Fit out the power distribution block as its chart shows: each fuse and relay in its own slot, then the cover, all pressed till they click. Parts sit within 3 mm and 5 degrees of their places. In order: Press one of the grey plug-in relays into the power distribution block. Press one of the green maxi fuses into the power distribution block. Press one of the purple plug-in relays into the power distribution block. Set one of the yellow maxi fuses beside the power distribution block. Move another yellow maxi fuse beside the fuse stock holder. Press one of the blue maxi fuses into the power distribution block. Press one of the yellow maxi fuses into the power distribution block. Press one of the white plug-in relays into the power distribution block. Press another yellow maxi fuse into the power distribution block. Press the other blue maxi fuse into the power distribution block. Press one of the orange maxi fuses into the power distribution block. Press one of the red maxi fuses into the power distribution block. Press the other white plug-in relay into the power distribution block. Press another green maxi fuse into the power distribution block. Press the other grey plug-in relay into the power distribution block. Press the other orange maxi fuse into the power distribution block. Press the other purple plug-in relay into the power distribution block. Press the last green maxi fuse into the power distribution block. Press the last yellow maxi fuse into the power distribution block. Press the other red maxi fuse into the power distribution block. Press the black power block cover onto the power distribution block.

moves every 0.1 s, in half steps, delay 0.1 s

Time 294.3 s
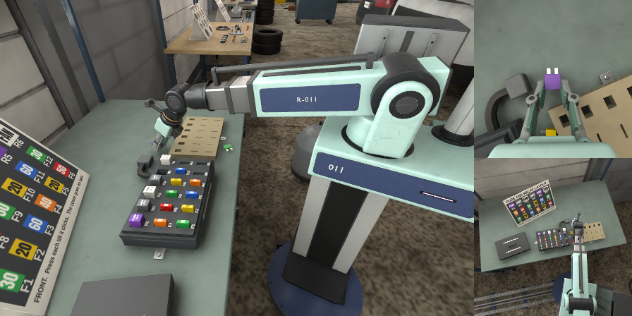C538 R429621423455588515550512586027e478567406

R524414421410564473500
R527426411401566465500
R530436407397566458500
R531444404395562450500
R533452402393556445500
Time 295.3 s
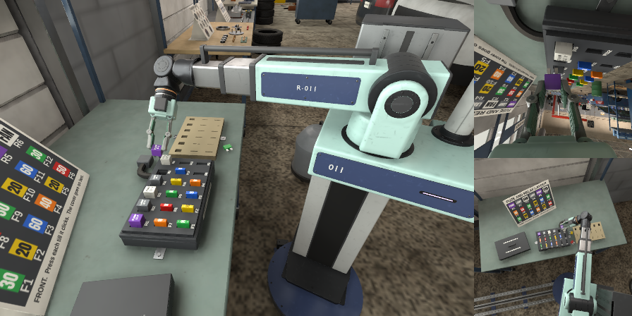C538 R441602387491563423600508495027e469564421

R508550477474504482500
R504538491
hold
hold
hold
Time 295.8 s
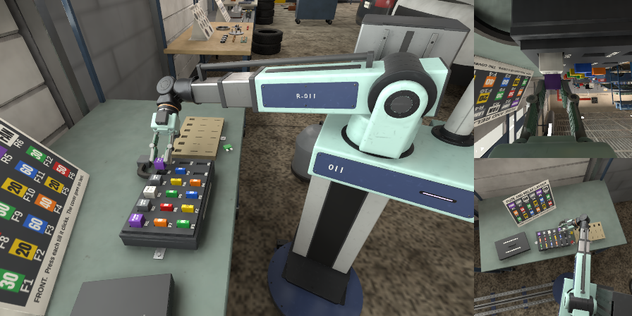C538 R442609384494554416600500493027e468573422

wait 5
R499504498
R499510498
R499516498
R500520500
R500524500
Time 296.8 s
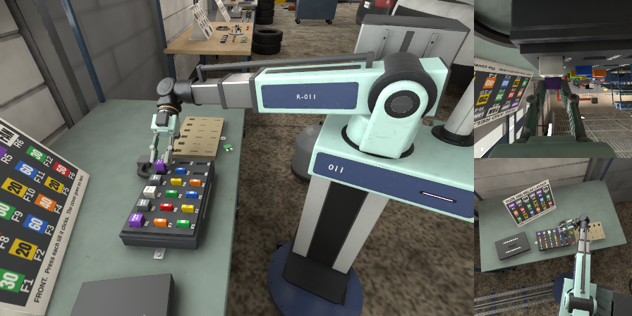C538 R442611384494554416600500493027e468575422

R500526500
R500528500504500501500
R499534498
R499536498508500500500
R499536498508500498500
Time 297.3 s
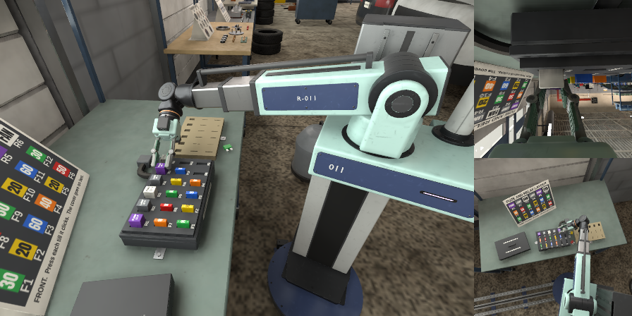C538 R442613384493554416600501493027e468578422

R499536498
hold
hold
R499512498506500498500
R500500500501500498512
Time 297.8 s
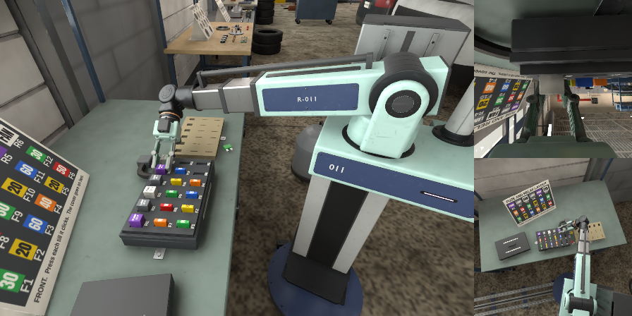C538 R442615384493554416600501493027e468579422

R500498500
hold
hold
R500492500
R500476500501498502500
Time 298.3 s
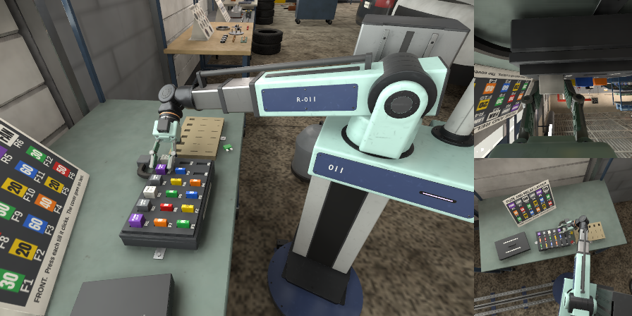C538 R442615384494554416600500492039e468578422

R503456503502496506500
R511444509507486519500
R522442521513472538500
R537458535520452563500
R548474547525434582500
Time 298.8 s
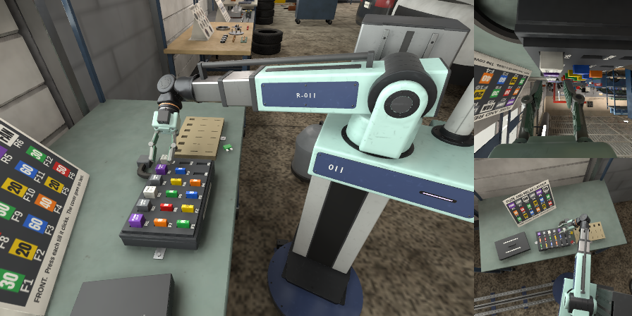C538 R444606386495557418599513502039e470568423

R556490553530420593500
R559498556531412597500
R562504558533404595500
R562506560532400593500
R564508559530394587500
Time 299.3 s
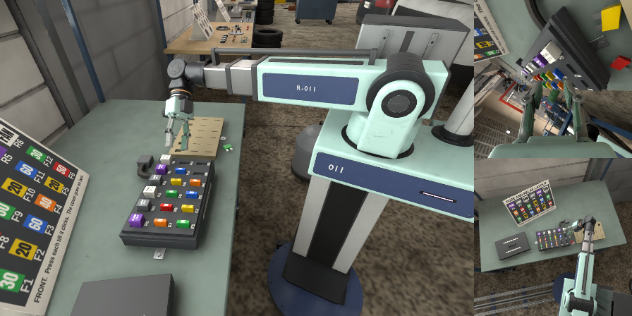C538 R455604397497571429556560558039e480561426

R564508559529390583500
R564508559526386580500
R562510560525384576500
R562512560524380570500
R562514560523378566500
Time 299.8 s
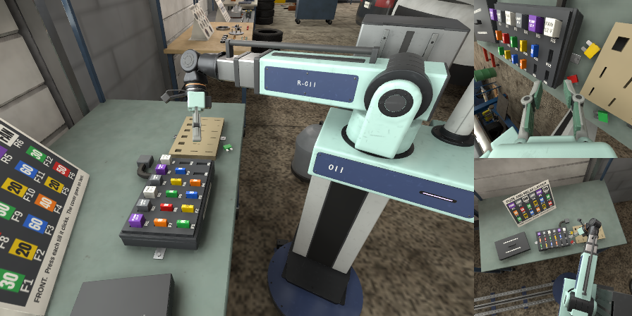C538 R468606409502583444464553577039e489557428

R562514560521374561500
R562516560519372555500
R563520561516368550500
R562526560514368544500
R559538556511374539500
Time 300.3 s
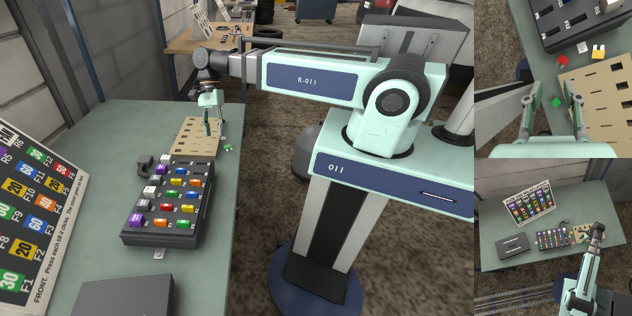C538 R481609421509591460403517517039e497556430

R553546550509386531500
R539552537505416519500
R525552522503446512500
R511538511
hold
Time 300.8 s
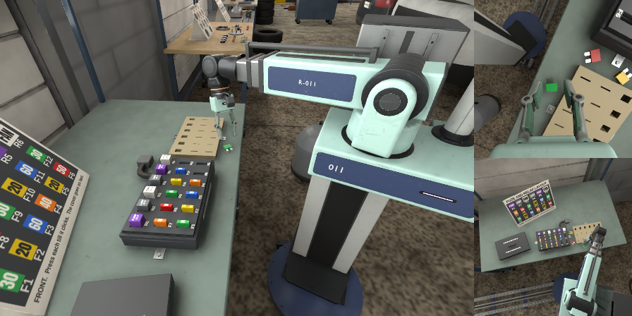C538 R490618429514595472410500456039e502562431

hold
hold
hold
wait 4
R500516500500504500500
R502534499500510500500
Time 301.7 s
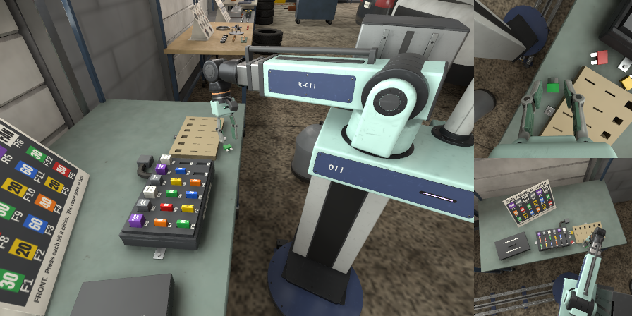C538 R490620430514595472411500454039e502563431

R502546499
R500548500
R500540500
R500532500
R500522500
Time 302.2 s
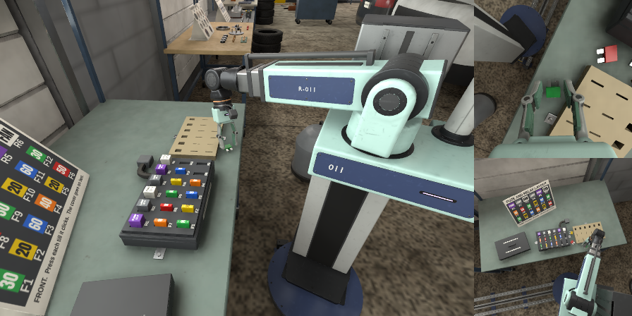C538 R490629430513595472409500458039e502570431

R500514500
hold
hold
R500502500500500500486
hold
hold
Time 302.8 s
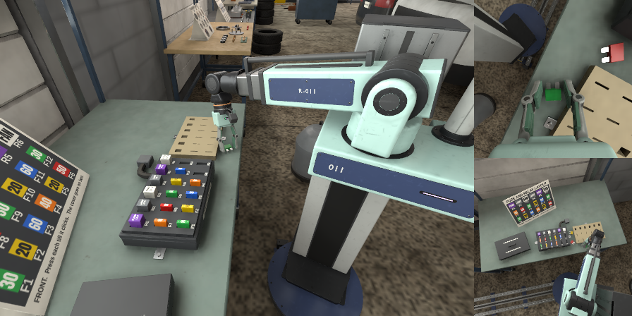C538 R490631430513595472409500458039e502571431

hold
R498504501
hold
R498504501500500500495
hold
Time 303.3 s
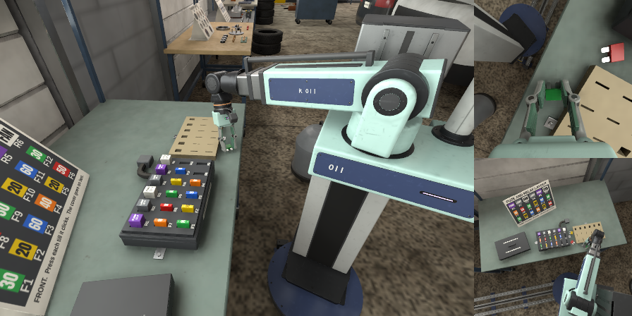C538 R490630430513595472409500458028e502571431

hold
R498484501
R496462499500502500500
R483438498502510501500
R463428496506522500500
R426442494510544499500
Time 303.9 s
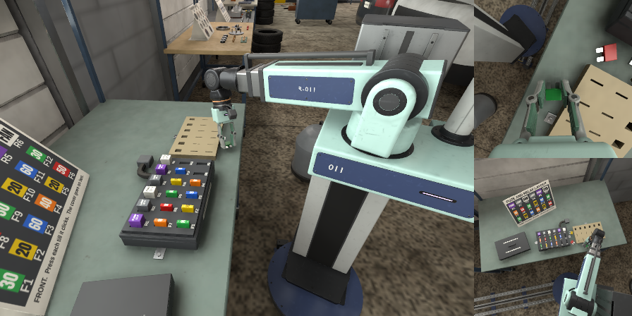C538 R489624430512595472408500460028e501565431

R390462491513564501500
R361484491511580501500
R346496491509590504500
R340504491505594505500
R339508489502596508500
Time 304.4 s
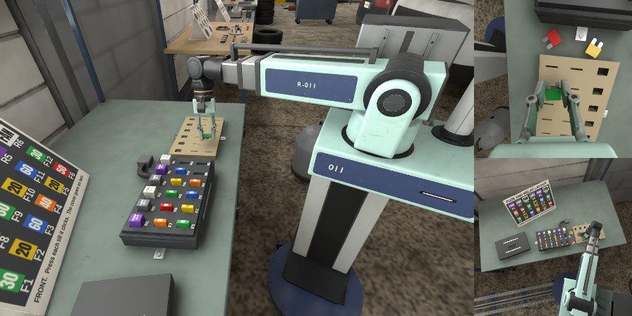C538 R465618428500597477400502507028e484561428

R343514489498594507500
R350518490494592508500
R362522490492582508500
R379526492492572508500
R405534493491558507500
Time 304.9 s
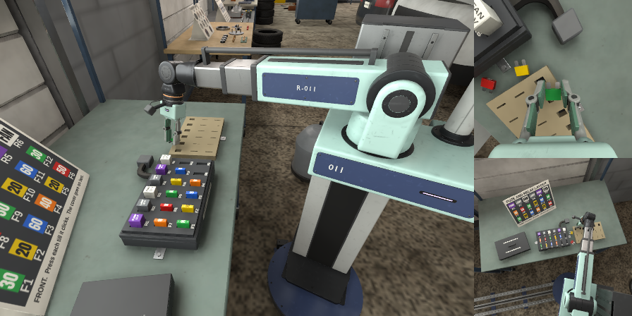C538 R434621426482597481423499564028e465564426

R428540495491544507500
R456540498495528504500
R477536498
R492526500
R498516501
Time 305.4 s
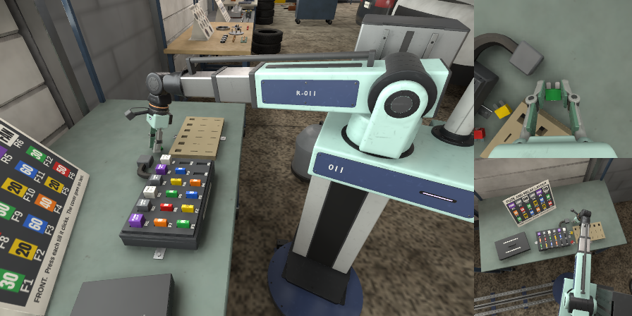C538 R423629425475595482442500581028e459571425

R500510500
hold
hold
hold
hold
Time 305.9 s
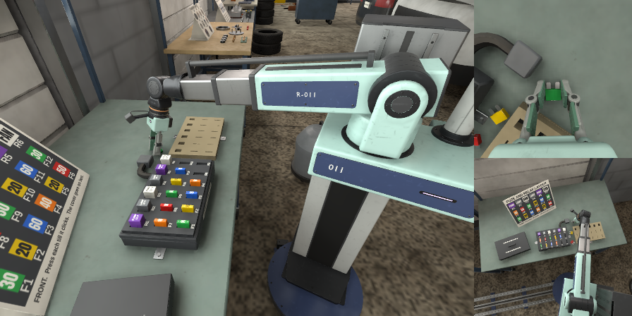C538 R423630425475595482442500581028e459572425

R500500500500500500512
hold
hold
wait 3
R501492502498500501500
R502474501
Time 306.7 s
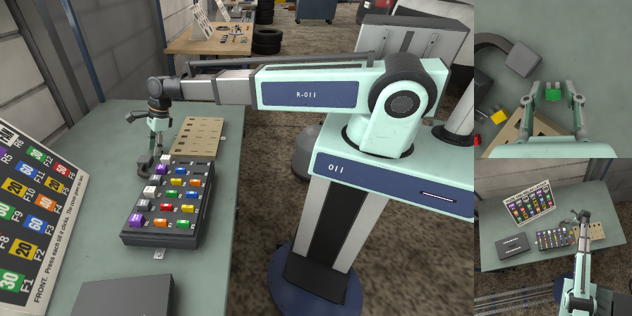C538 R423630425475595482442500581040e459572425

R510452507495500505500
R523434516491500513500
R531438521490500515500
R528464519490500515500
R520488513493500512500
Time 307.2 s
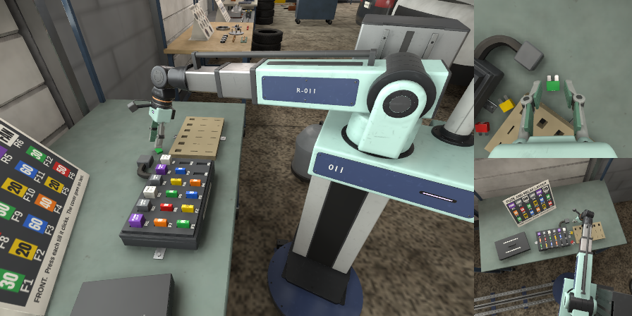C538 R426620428469593478442500581040e467565430

R510500507496500507500
hold
hold
hold
hold
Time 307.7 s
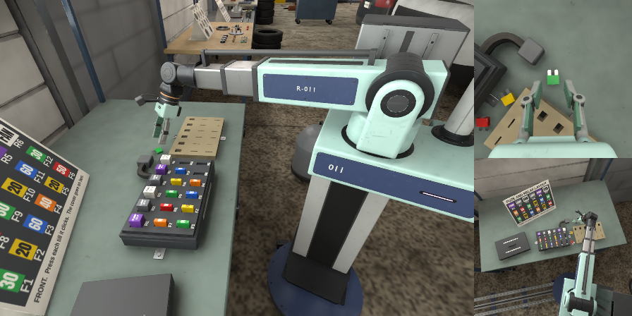C538 R428620429465591476442500581040e470565431

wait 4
R500516500
R500534500
R500546500
R500550500
R500542500
R500532500
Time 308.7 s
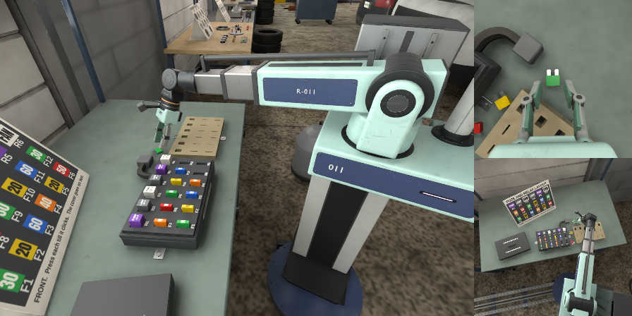C538 R428627429465591476442500581040e469572431

R500522500
R500512500
R500508500
hold
R500504500500502500485
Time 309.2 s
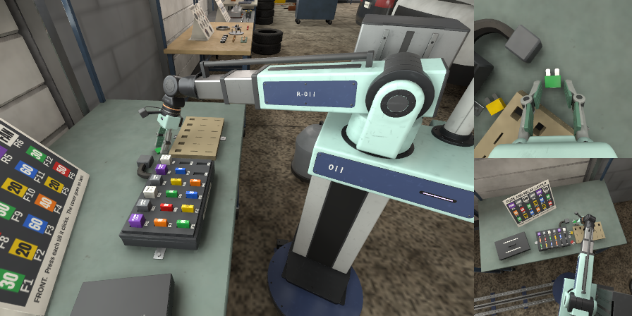C538 R428630429465591476442500581040e469574431

hold
hold
hold
hold
hold
R498504501500500500495
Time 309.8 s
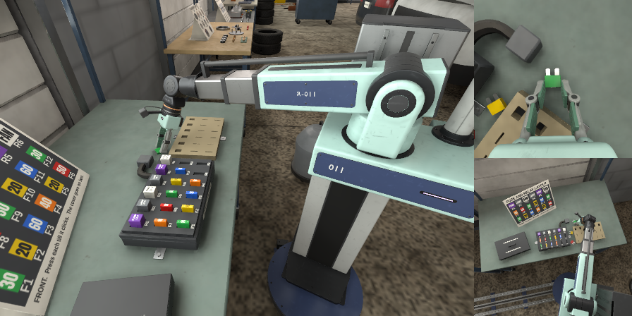C538 R428630429465590476443500582028e470574431

hold
hold
R501484498497504497500
R505462495490512493500
R517436481472534483500
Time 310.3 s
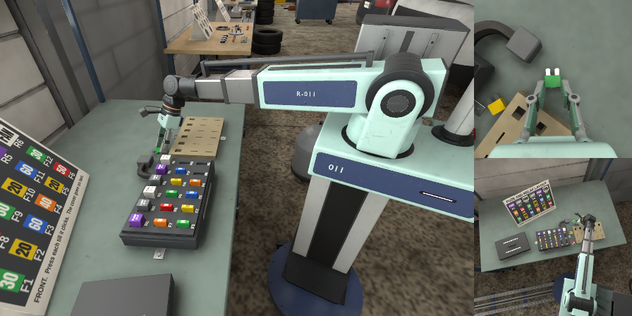C538 R428628429466591475444502583028e469573431

R528422467453556472500
R540424456439576459500
R546432448429586447500
R551444444425590438500
R550452442425590432500
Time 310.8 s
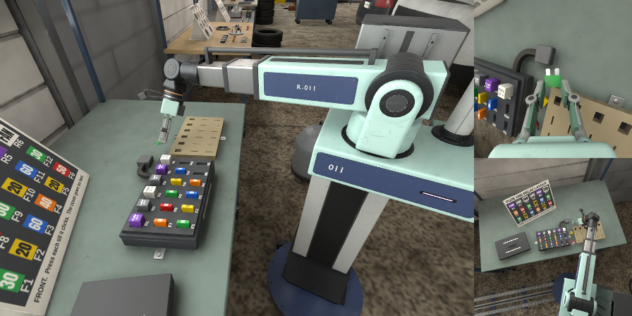C538 R436614420473585455496546589028e473563434

R552458440427586423500
R552462440428582418500
R554468439430578412500
R554470439432574405500
R553472437435566400500
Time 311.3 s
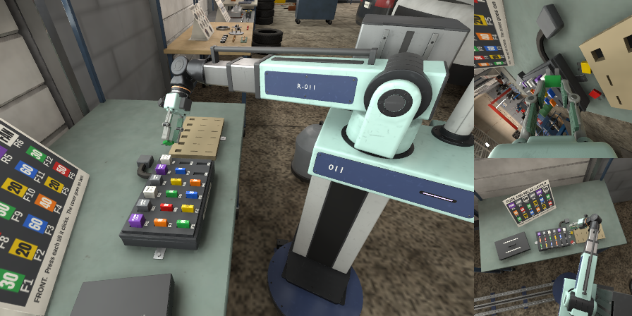C538 R447607408483568428570559539028e477565436

R553478437438560397500
R549490443444550401500
R542502451453538411500
R530520465468524436500
R519532478481514462500
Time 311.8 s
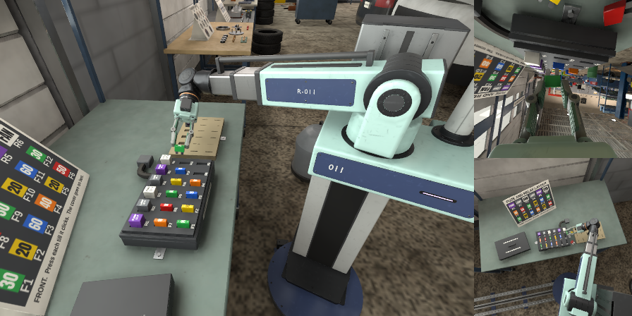C538 R456605397492545411600508496028e481574434

R509530489491506482500
hold
hold
hold
hold
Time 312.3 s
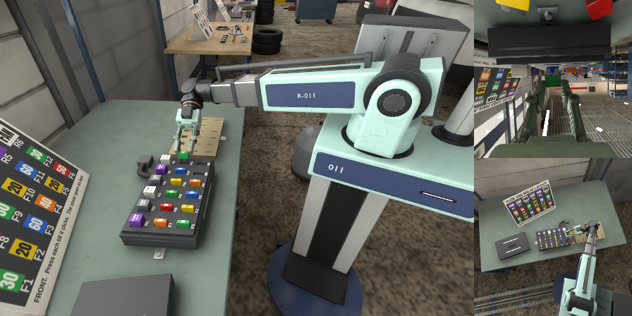C538 R457609396494542410600500493028e481579434

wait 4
R500506500500500500490
R501512502
R499520502
R499524502
R500526500
R500528500
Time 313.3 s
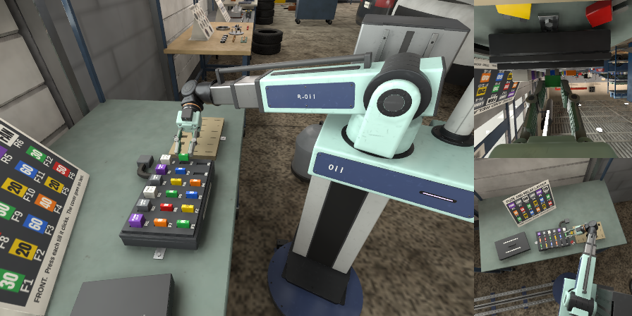C538 R457612396494542409600500493028e481582434

R500528500502500499500
R499532498506500498500
R499530498
R499528498508500498500
hold
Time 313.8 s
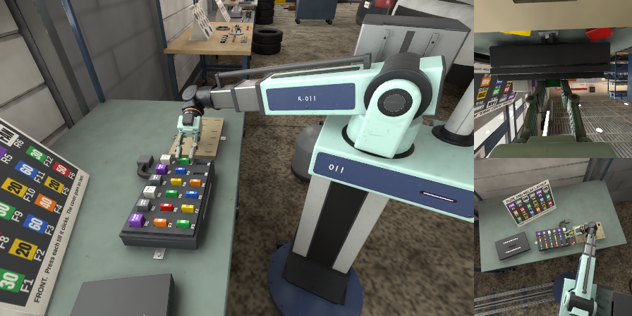C538 R457615396493542409600501493028e481585435

hold
hold
hold
hold
hold
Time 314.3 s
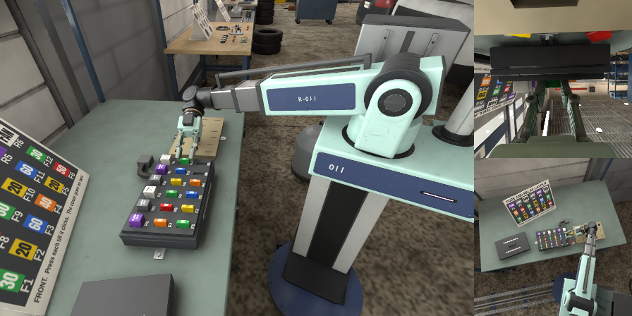C538 R457616396493542409600501493028e481585435

R499510498504500499500
R500500500501500498512
hold
R500498500
hold
R500496500
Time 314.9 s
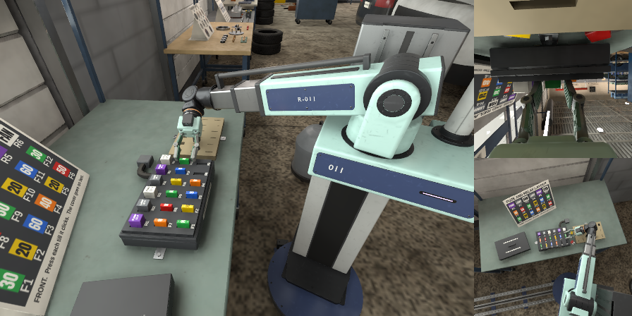C538 R457616396494542410600500493040e481585434

R497484505506502498500
R493470510515502496500
R485462527540508487500
R476464542564512482496
R470478556584520481500
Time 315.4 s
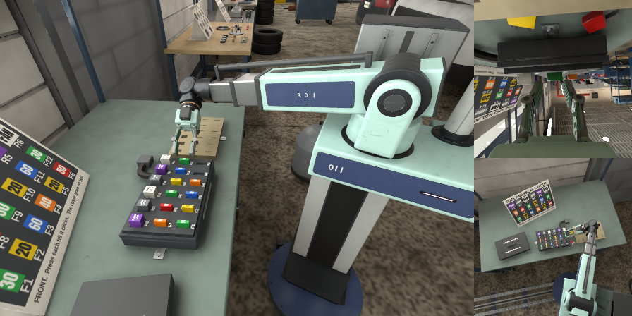C538 R455610399494558419599496489040e480573433

R470496562593524485500
R472524556585522491500
R479548545566516498500
R487558528542510501500
R494554514
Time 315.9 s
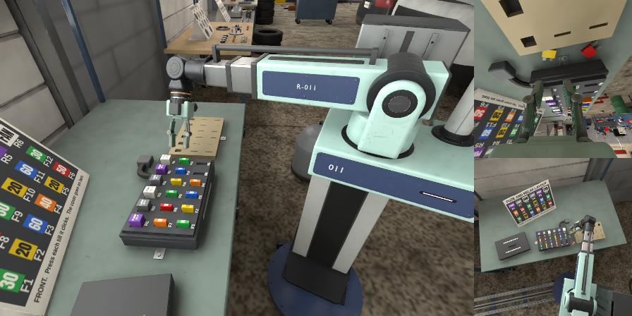C538 R450615409491591459597499474036e478561422

R497536505
hold
hold
hold
hold
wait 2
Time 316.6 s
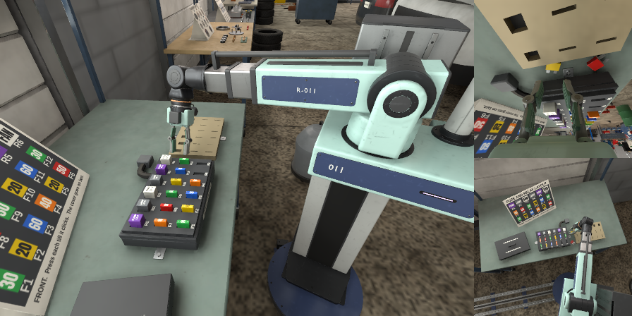C538 R450619410490592463596500474036e478564420

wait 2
R501516502502502499500
R502532501502504499500
R502544499502504499500
R502548499
R500540500
R500532500
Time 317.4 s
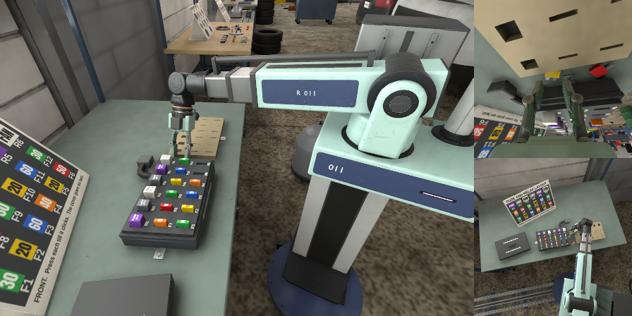C538 R450626410490593464596500472036e478570420

R500522500
R500514500
hold
hold
hold
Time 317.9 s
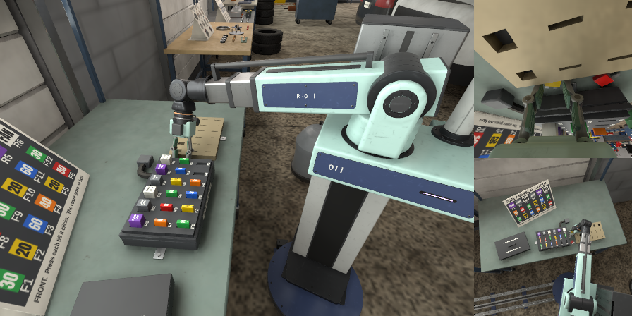C538 R450630410489593464596500472036e478573420

R500500500500500500489
hold
hold
hold
hold
hold
